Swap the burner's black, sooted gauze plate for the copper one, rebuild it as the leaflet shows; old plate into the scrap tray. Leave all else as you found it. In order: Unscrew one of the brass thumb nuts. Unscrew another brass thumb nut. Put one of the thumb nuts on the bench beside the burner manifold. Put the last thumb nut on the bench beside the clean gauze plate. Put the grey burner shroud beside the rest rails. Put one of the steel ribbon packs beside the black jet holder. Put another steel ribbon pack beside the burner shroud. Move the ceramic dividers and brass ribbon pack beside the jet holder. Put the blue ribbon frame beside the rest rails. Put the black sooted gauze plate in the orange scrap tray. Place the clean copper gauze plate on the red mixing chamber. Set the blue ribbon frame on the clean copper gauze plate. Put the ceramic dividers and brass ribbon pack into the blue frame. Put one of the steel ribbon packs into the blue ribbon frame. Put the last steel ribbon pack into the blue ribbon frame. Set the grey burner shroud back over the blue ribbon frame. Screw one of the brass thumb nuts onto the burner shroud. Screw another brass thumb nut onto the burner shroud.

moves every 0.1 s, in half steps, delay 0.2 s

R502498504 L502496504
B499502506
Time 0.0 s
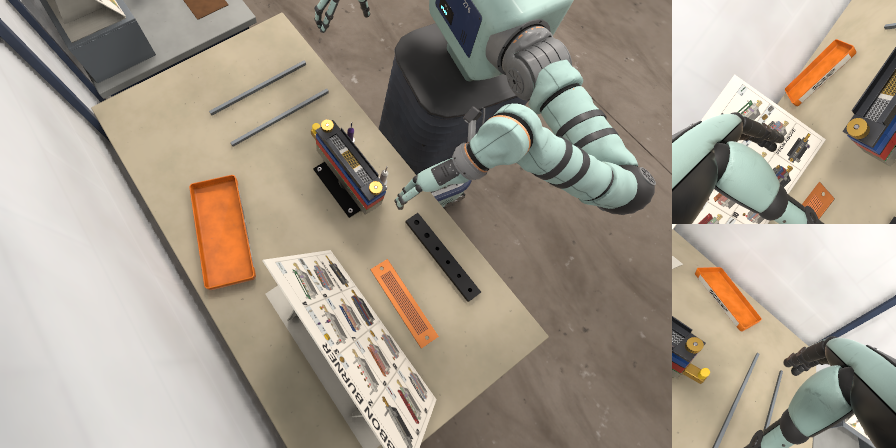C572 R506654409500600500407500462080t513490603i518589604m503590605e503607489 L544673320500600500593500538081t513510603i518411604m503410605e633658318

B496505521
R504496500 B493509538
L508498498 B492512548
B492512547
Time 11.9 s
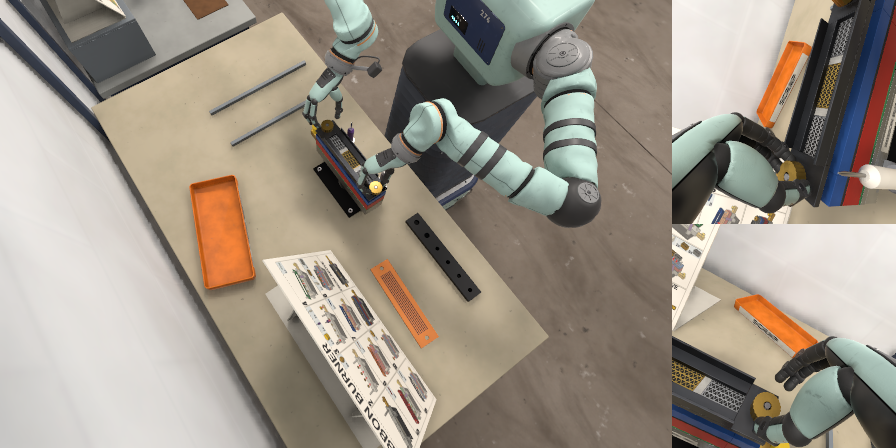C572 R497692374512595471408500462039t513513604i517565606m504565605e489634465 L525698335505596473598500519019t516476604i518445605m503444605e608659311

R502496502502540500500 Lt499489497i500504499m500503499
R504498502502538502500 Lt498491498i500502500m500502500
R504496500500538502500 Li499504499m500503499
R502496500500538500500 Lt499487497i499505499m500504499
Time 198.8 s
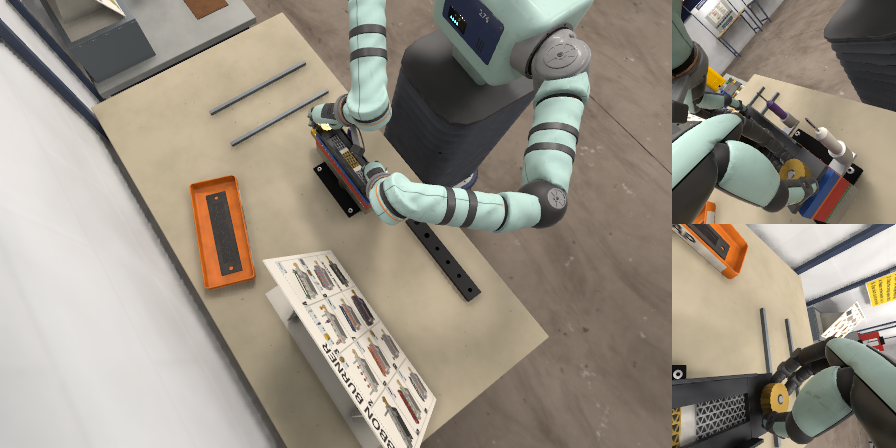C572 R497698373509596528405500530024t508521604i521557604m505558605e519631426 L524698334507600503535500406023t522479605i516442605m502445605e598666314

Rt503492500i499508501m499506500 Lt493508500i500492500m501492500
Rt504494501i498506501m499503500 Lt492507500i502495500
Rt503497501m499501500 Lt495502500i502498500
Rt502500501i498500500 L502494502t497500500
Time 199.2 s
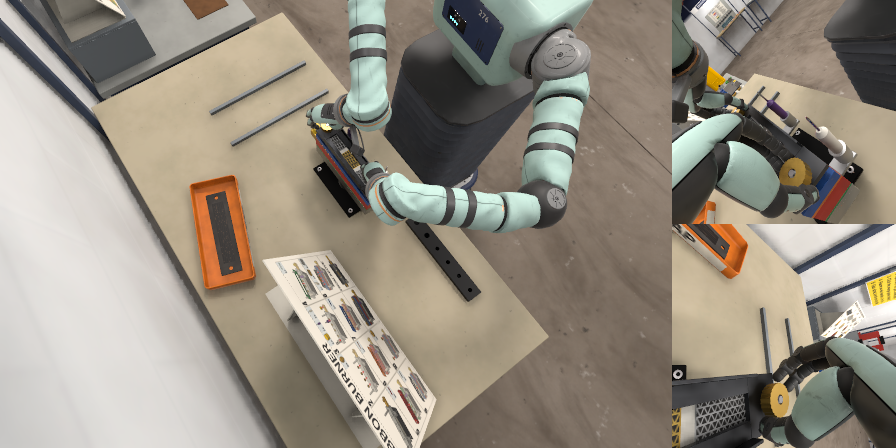C572 R497698373509596528405500530037t511514603i520565605m504564605e519631426 L524698334507600502535500406037t516486605i516436605m503437605e598666314

R502492504i498499500 L502490502t499499500i501500500
R500484504500498500500 L502484504500498500500
R500470504500484500500 L502472504500484500500
R502460506498470500500t500497500i500503500m500504500 L504462502500470500500t499502500i500497500m500497500
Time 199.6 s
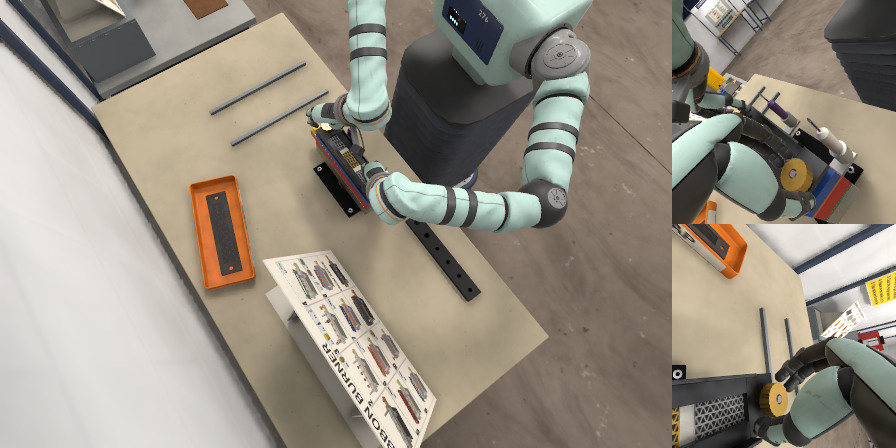C572 R497697373509596528404500529037t512514604i518564605m504564605e519630426 L524696334507600502536500407038t513486605i517436605m503436605e598665313

R506460520492468500500t500491500i500509500m500509500 L518458502498468502500t499508500i500492500m500491500
R508462536484470500500t500486500i500514500m500514500 L530460500498470504500t500514500i500487500m500486500
R508462542480472500500t500487500i500513500m500513500 L536462498498472504500t500514500i500487500m500487500
R508462542480474498500 L536462496498472504500
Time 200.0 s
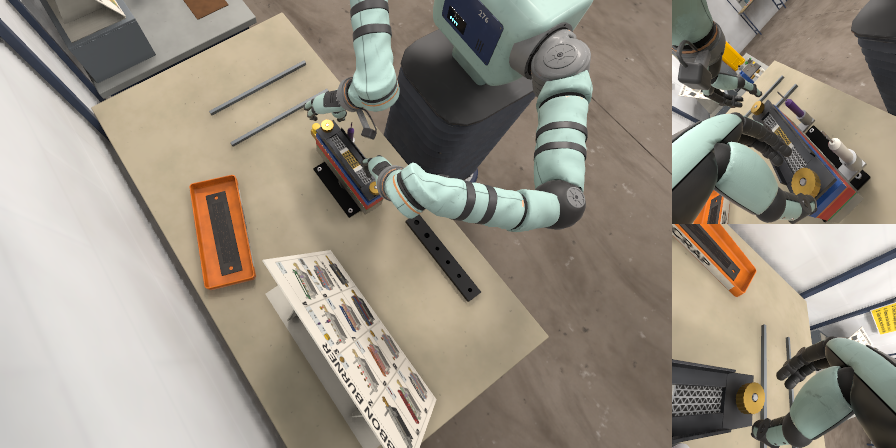C572 R497689377502597523400501507053t512507605i518573605m504572605e514620436 L528689334505600503556500417052t513493605i517428606m503428605e607661311

R508462540482472498500 L536464496498472502500m500496500
R508462540482472498500 L536464496496472502500
R508464540480472498500 L536464496496472504500
R506466540482476498500e467494578 L534466496498474504500
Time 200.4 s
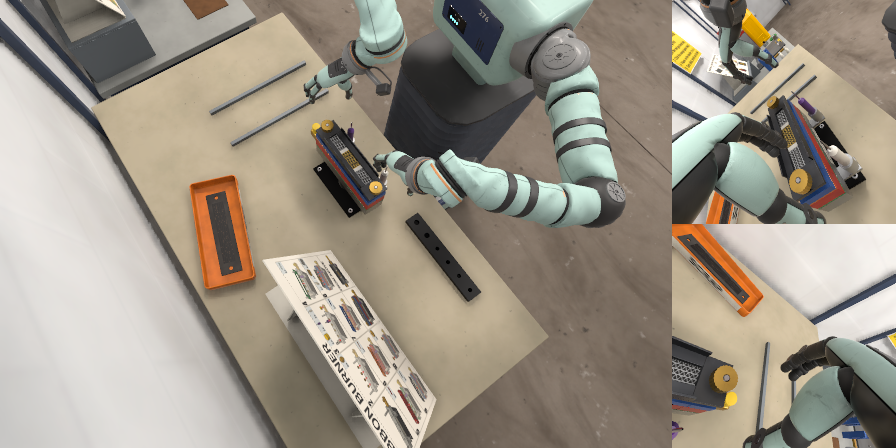C572 R499681385500600508401501485069t512498604i518581605m504580605e506611454 L536681332502600501573499431070t513502605i517420605m503420605e620655311

R504478526490486498500 L522478500500484502500
L508490502
hold
R500498500
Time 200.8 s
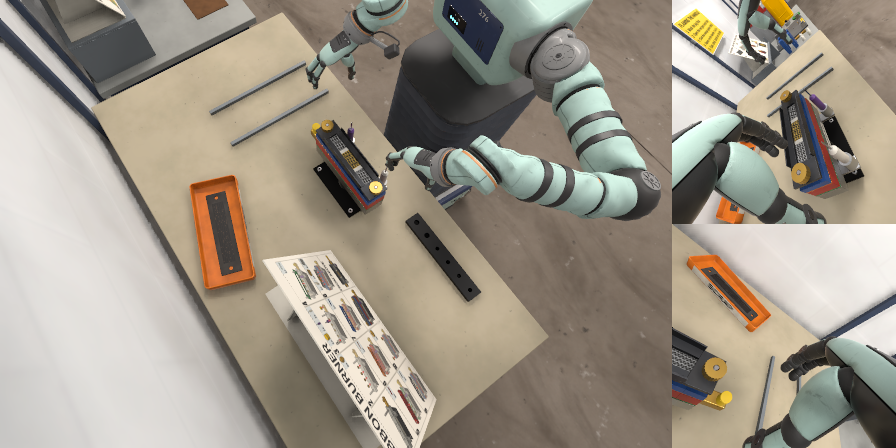C572 R500677390500600499404500473070t512498604i518581605m504580605e502610465 L540677332499600500581500441070t513502605i517420605m503419605e628651312

R502496504500500500500
R502496506
hold
L502496504
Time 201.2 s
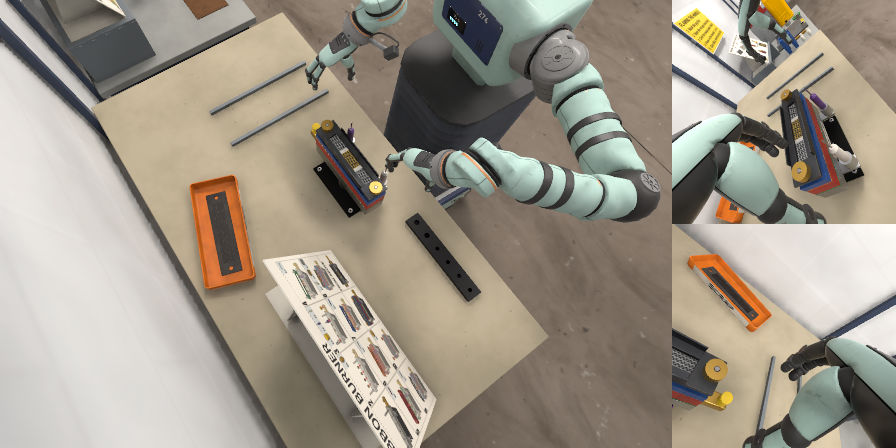C572 R500677389500600500404500473070t512498604i518581605m504580605e502610465 L540677331500600500581500441070t513502605i517420605m503419605e628651312

hold
hold
hold
hold
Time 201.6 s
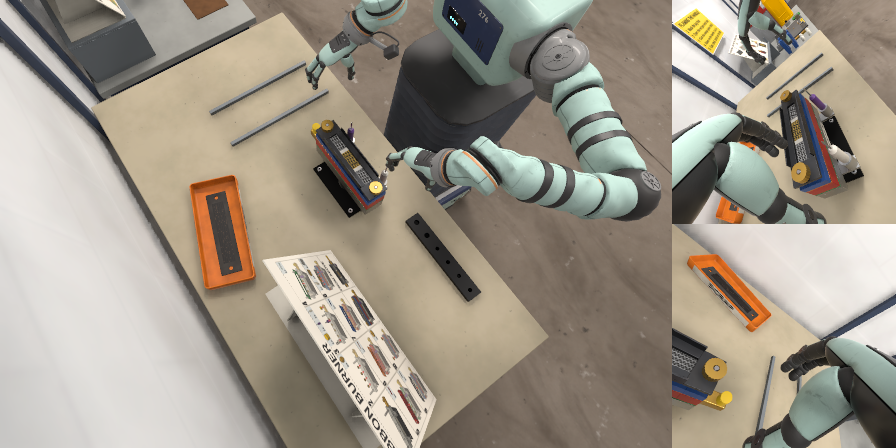C572 R500677389500600500404500473070t512498604i518581605m504580605e502610465 L540677331500600500581500441070t513502605i517420605m503419605e628651312

hold
hold
hold
hold
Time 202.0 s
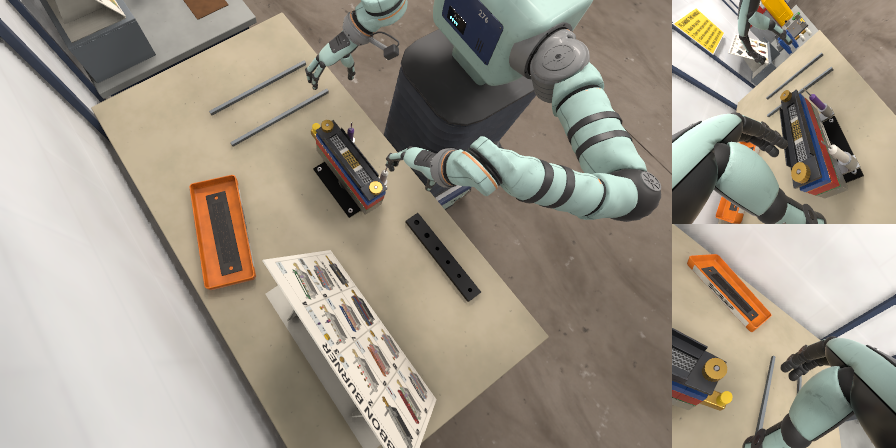C572 R500677389500600500404500473070t512498604i518581605m504580605e502610465 L540677332500600500581500441070t513502605i517420605m503419605e628651312

hold
hold
hold
hold
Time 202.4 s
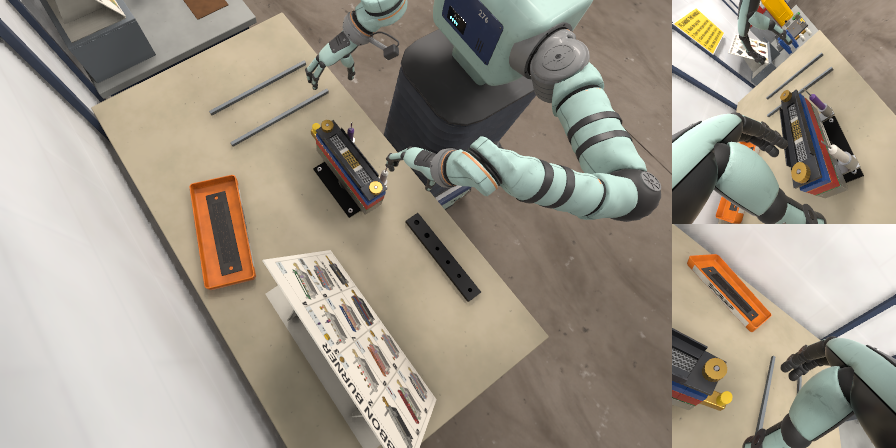C572 R500677389500600500404500473070t512498604i518581605m504580605e502610465 L540677331500600500581500441070t513502605i517420605m503419605e628651312

done
